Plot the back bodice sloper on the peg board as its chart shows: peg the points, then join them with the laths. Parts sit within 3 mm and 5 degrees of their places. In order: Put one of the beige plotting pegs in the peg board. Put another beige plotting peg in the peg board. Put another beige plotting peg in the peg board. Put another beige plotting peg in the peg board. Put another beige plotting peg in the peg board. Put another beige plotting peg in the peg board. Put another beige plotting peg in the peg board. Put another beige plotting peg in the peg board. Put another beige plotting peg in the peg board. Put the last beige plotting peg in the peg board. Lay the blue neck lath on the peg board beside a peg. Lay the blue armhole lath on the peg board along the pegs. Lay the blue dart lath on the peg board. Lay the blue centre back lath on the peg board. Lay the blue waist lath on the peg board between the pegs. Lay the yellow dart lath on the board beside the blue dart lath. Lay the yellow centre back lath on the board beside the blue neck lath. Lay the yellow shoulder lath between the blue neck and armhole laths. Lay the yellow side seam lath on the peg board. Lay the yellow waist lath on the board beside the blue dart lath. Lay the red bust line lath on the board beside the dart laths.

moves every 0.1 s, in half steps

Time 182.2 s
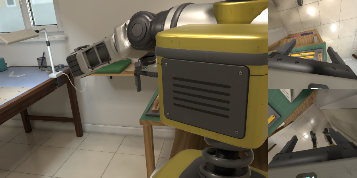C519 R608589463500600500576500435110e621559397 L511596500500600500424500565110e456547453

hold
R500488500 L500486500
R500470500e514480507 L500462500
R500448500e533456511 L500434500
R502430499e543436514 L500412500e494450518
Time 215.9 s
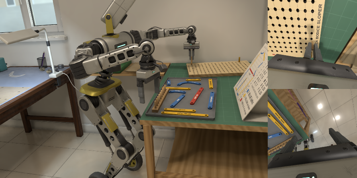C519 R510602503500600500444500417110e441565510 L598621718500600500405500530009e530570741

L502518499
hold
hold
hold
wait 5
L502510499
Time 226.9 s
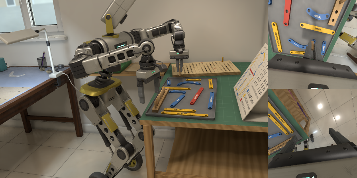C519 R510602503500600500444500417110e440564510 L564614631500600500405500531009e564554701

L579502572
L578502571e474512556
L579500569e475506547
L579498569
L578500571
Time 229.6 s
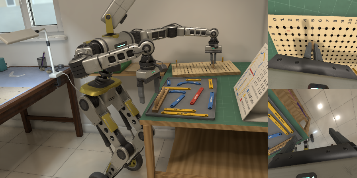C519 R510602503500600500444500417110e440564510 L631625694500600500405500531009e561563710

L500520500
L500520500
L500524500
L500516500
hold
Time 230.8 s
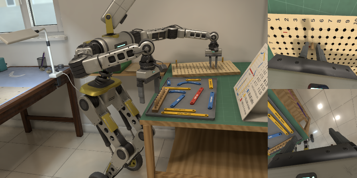C519 R510602503500600500444500417110e440564510 L631631694500600500405500531026e561565709

L500476500
L496452495
L472452473
L446466448
L431482433
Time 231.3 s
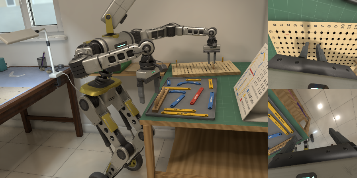C519 R510602503500600500444500417110e440564510 L625622688500600500405500531026e558561715

L423494427e480494530
L419500425e487492519
L420502423
L420502423
L419502422
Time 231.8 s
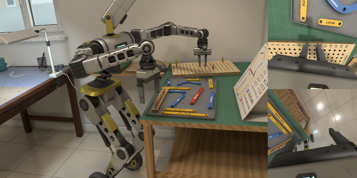C519 R510602503500600500444500417110e440564510 L606621669501600501405501531026e555560720

L419500422
L420500423
L420502423
L420502423
L420500423e524484457
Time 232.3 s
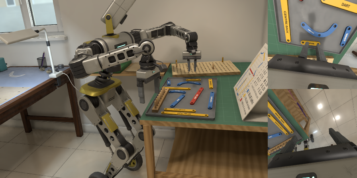C519 R510602503500600500444500417110e440564510 L584621648501600501405500530026e559559714

L420500423
L420500423
L420500423
L421500425
L420500426e520484415
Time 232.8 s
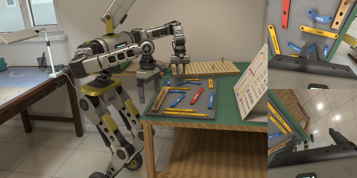C519 R510602503500600500444500417110e440564510 L562621627501600501405500531026e566556696

L421500425e515484409
L423500427e510490406
L429500431e503492411
L439500439
L448500450
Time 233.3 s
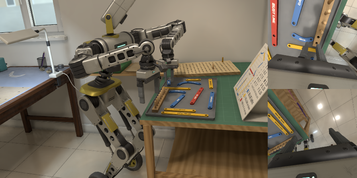C519 R510602503500600500444500417110e440564510 L542621607500600501405500531026e568553670

L455500459
L467504470
L480508480
L491506489
hold
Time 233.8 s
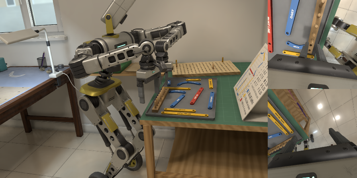C519 R510602503500600500444500417110e440564510 L533622598500600500405500530026e567553660

hold
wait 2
L500520500
L500538500
L500544500
L500540500
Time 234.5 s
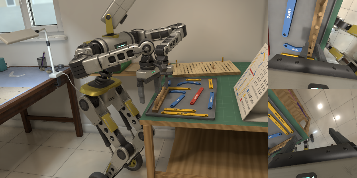C519 R510602503500600500444500417110e440564510 L533628598500600500405500531026e567557659

L500524500
hold
L500500500
L501500502498500501474
hold
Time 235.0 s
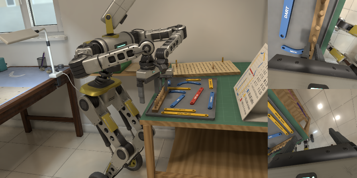C519 R510602503500600500444500417110e440564510 L533632598500600500405500530009e567559659

L500500500
hold
hold
hold
L500476500
L501450502
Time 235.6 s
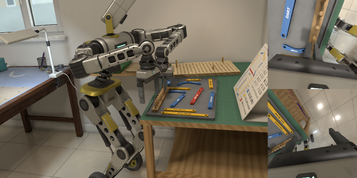C519 R510602503500600500444500417110e440564510 L533628598500600500405500531009e567558659

L507428512
L518420527e501456541
L535442554e503468568
L549472577e504490595
L559492589e500504612
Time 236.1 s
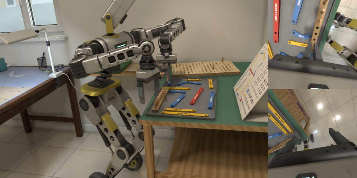C519 R510602503500600500444500417110e440564510 L540614609500600499405500531009e568550675

L559500589
L557502590502500499500
L557500590
L559500589
L559500589
